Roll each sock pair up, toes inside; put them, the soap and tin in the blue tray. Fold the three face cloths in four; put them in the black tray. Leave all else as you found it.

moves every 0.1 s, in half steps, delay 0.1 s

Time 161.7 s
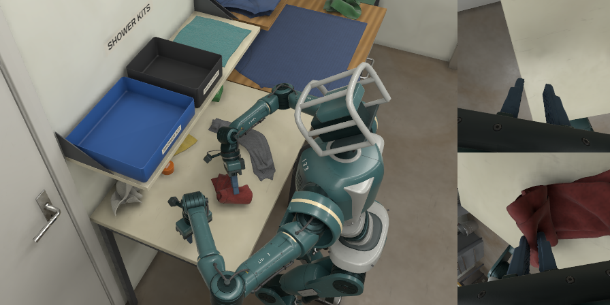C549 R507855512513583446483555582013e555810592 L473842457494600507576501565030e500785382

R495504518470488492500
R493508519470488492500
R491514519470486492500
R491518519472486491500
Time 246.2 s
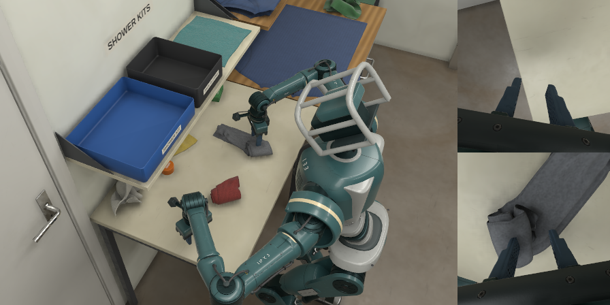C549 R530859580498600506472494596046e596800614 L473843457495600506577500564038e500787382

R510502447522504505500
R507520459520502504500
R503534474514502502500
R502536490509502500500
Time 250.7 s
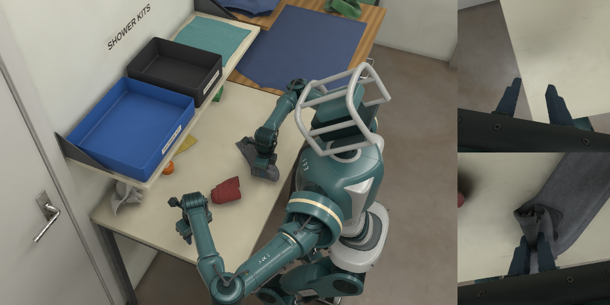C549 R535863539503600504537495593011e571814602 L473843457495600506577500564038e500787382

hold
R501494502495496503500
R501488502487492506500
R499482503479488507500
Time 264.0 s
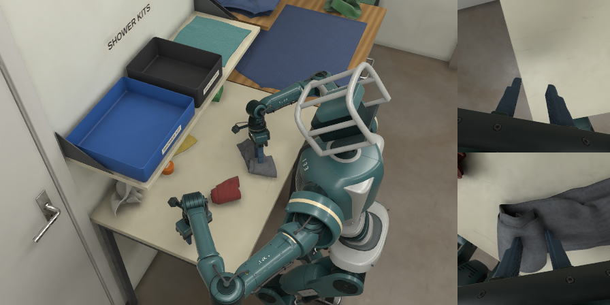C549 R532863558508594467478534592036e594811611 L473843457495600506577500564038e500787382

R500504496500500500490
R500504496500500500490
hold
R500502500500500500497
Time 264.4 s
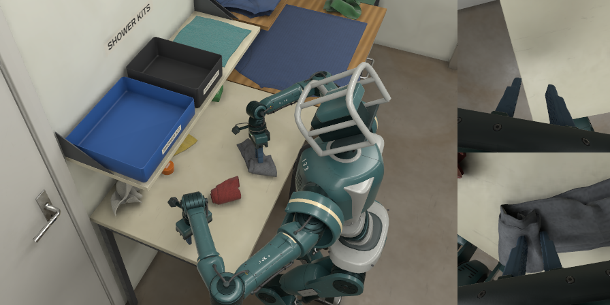C549 R532864557508594467478534592021e594812611 L473843457495600506577500564038e500787382

hold
hold
hold
R502500499500500500497
hold
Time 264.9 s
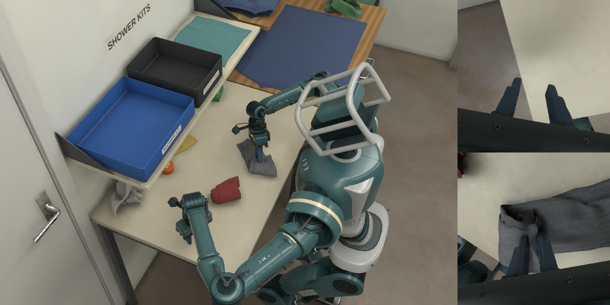C549 R532864557508594467478534591014e594812611 L473843457495600506577500564038e500787382

R500500500500500500497
hold
R500502500500500500497
hold
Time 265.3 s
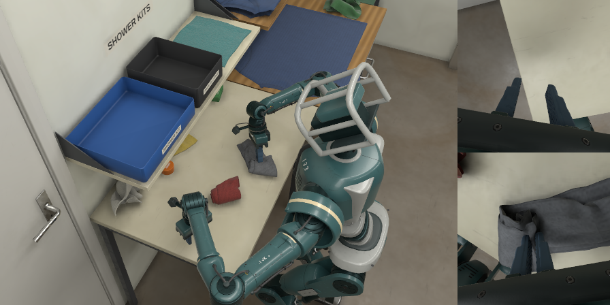C549 R532864557508594467478534591008e594812611 L473843457495600506577500564038e500787382

hold
hold
hold
R500500500500500500507
hold
R500500500500500500507
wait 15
R499494498
R500488496
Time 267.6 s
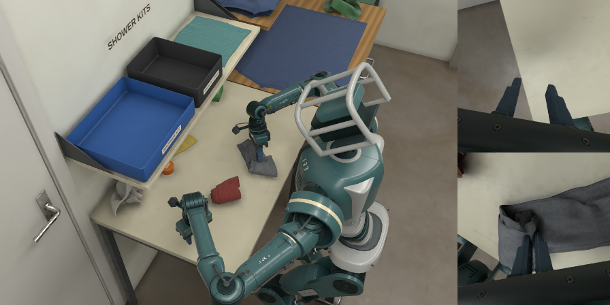C549 R532864557508594467478534591006e594812611 L473843457495600506577500564038e500787382

R502480490499502498500
R503478483499504498500
R503484474500504500500
R505492469500504500500
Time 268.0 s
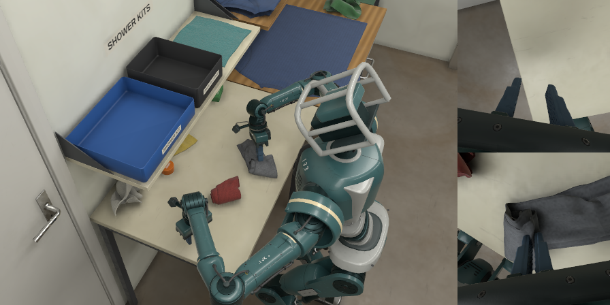C549 R532860555508594466480535592006e593811611 L473843457495600506577500564038e500787382

R505502469496506497500
R505510469492506497500
R503512474490504498500
R503510483491502500500
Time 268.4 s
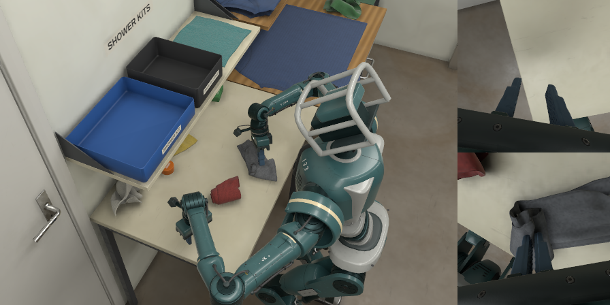C549 R533860549507593465483536592006e592812610 L473843457495600506577500564038e500787382

R501506493
hold
hold
R500498500500500500534
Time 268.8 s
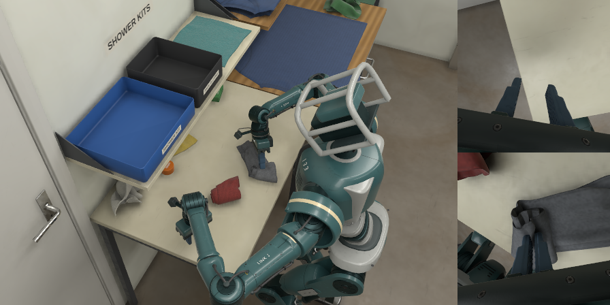C549 R534862546507591460484540590006e592814610 L473843457495600506577500564038e500787382

R500496500
R500494500
R500494500
hold
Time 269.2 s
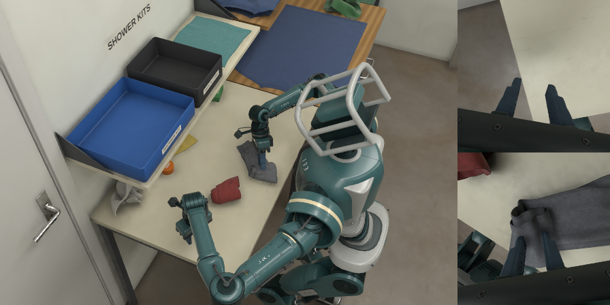C549 R534861546507591460484540590030e592813610 L473843457495600506577500564038e500787382

R500498500
hold
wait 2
R498494501507500501500
R499488503514502502500
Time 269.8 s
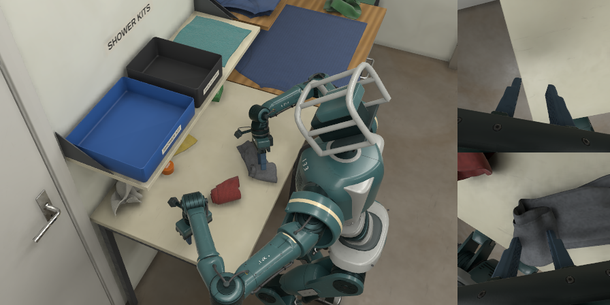C549 R534860546507591460484540590040e592813610 L473843457495600506577500564038e500787382

R499482503524502504500
R501480502530502504500
R500482496532506503500
R502488490532510503500
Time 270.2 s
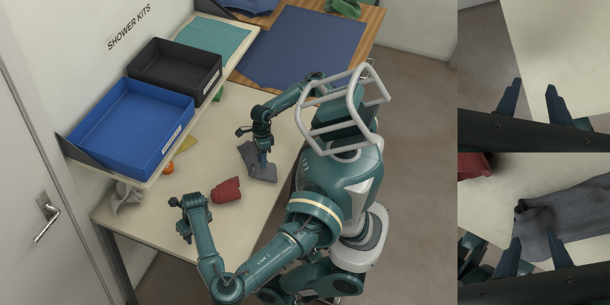C549 R534857547505596472484528595040e587811610 L473843457495600506577500564038e500787382

R503492488532512503500
R503494483529512502500
R503494483529514502500e436492472
R503492483529514502500e434482471
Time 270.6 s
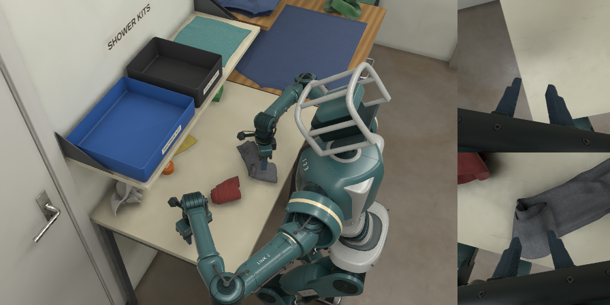C549 R534855544501600498493502600040e576810606 L473843457495600506577500564038e500787382

R502494486525510502500e442474474
R502496490518506500500e458478480
R502498495509504500500e477488489
hold
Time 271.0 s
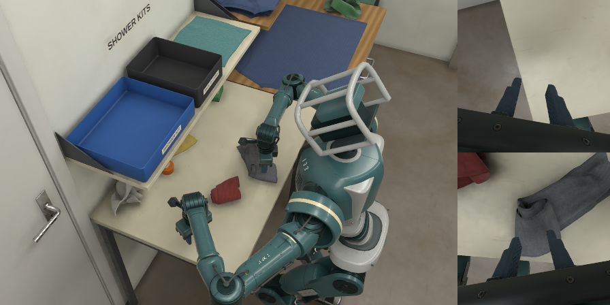C549 R534853541500599516500484599040e564806601 L473843457495600506577500564038e500787382

hold
hold
R500502496502506499500
R500506491506512499500e480488490
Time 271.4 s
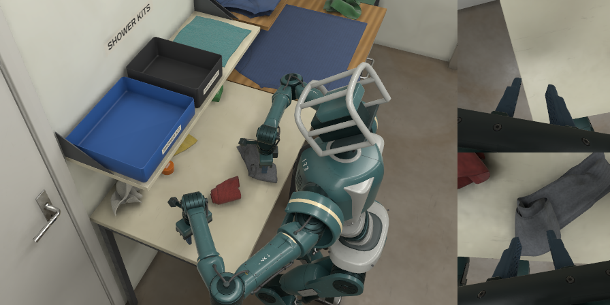C549 R535853541500599517502483599040e563805600 L473843457495600506577500564038e500787382

R501510484508520498500e467478482
R502512481510526498500e461478474
R504518480512528497500e460482470
R501524484511524499500e464482470
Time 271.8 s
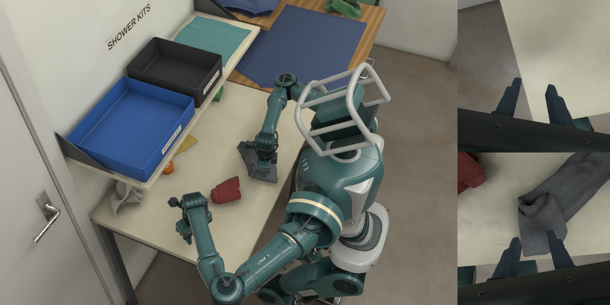C549 R535855537505597523517476596040e557802596 L473843457495600506577500564038e500787382

R502534490508516498500e475486481
R502538499e491500491
R503534505502502499500
R503526505
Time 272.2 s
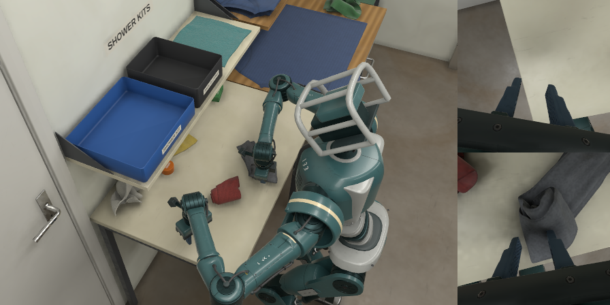C549 R535863536508596528526471592040e552800592 L473843457495600506577500564038e500787382

R501516502
hold
hold
hold
R501502502500500500472
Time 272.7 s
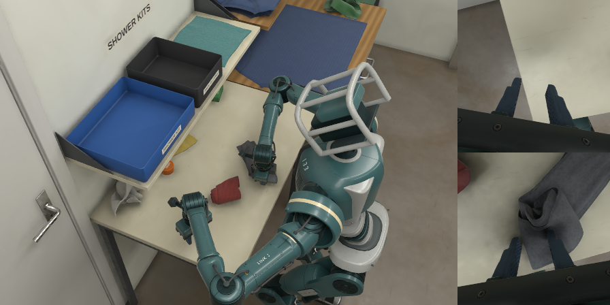C549 R535865536508596528526471592040e553802592 L473843457495600506577500564038e500787382

hold
R501504502
R501506502
hold
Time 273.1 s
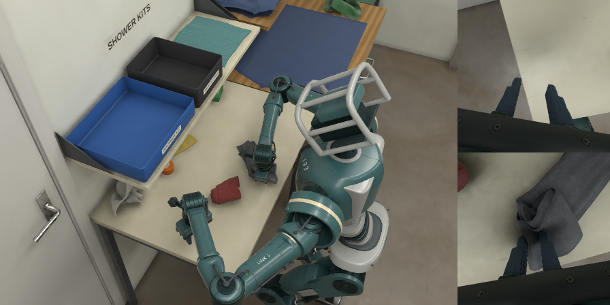C549 R536866537508596528526471592015e553802592 L473843457495600506577500564038e500787382

hold
hold
R500502500500500500497
R500502500500500500497
R500502500500500500497
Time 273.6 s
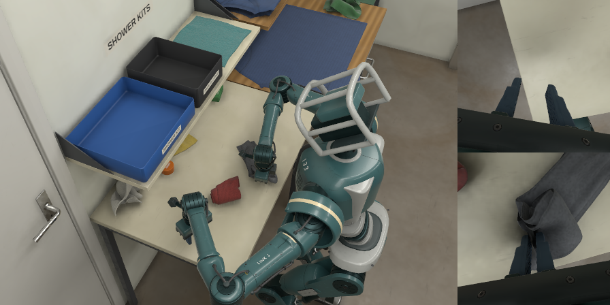C549 R536866537508596528526470592009e553802592 L473843457495600506577500564038e500787382

hold
R500502500498500501497
hold
hold
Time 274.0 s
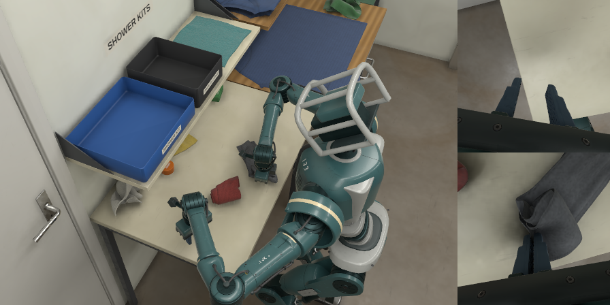C549 R536866537508596528526471592004e553802592 L473843457495600506577500564038e500787382

R501502502500500500505
hold
hold
R498502501
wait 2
R501496502494498501500
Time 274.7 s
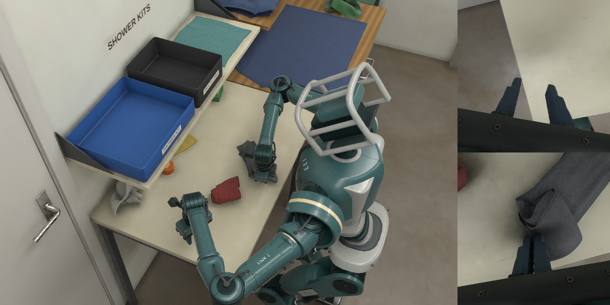C549 R536866537508596528526471592004e553802592 L473843457495600506577500564038e500787382

R501490502486496502500
R501482502477496507500
R499478503471496509500
R499476503468494508500
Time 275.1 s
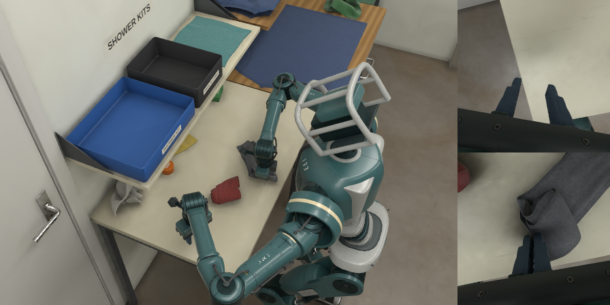C549 R536864537505598519525480595004e558801597 L473843457495600506577500564038e500787382

R500476504469492505500
R499478507469488504500
R498482510469486504500
R498484510469486504500
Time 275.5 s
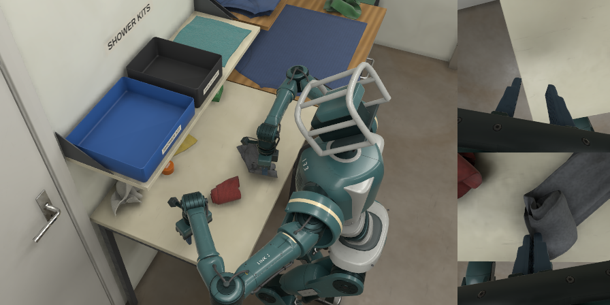C549 R536859538500600496519503598004e571800606 L473843457495600506577500564038e500787382

R499486512471486505500
R497486512471486505500
R496486515470484503500
R496488515470484501500
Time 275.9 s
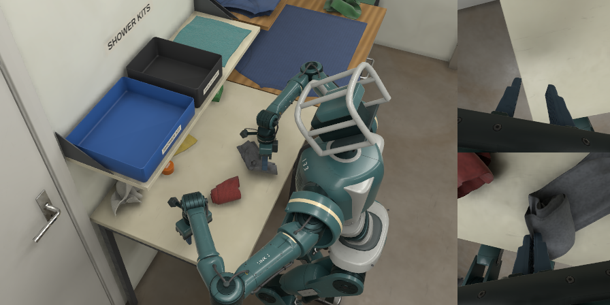C549 R535856541499597475508525596004e585800611 L473843457495600506577500564038e500787382

R495490518471484500500
R493494519471482500500
R494498520471482498500
R492500521471482498500
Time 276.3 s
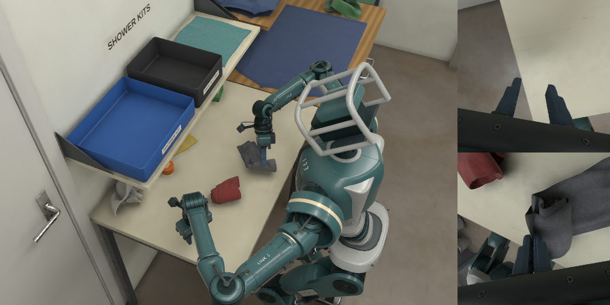C549 R534853544503590457498543590004e593801613 L473843457495600506577500564038e500787382

R493500523472482497500
R493502523472482497500
R493502523472482497500
R492506526474482497500
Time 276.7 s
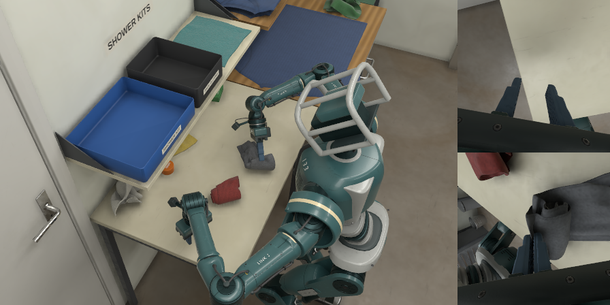C549 R533854549512577438487563576004e595804613 L473843457495600506577500564038e500787382

R492510526478482495500
R491514524480482494500
R493514523480484494500
R494512520484486494500e473512490
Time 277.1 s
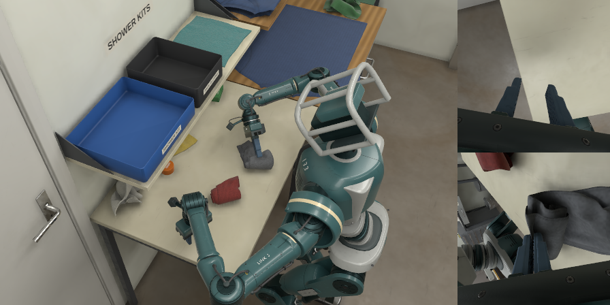C549 R532855554522566429481575564004e590808611 L473843457495600506577500564038e500787382

R496510515489490496500e477504493
R497504508
R499502503498498501500
hold
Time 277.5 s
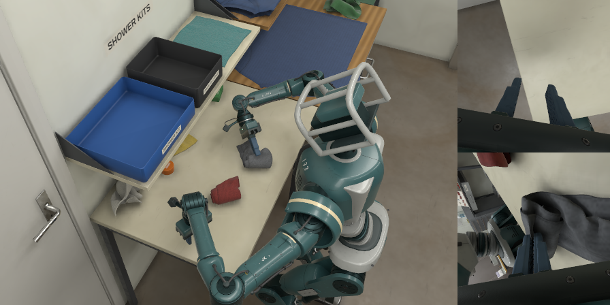C549 R530857558531557424479582553004e586810610 L473843457495600506577500564038e500787382

hold
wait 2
R499502503
R498504505499502498500
R497506508496502497500
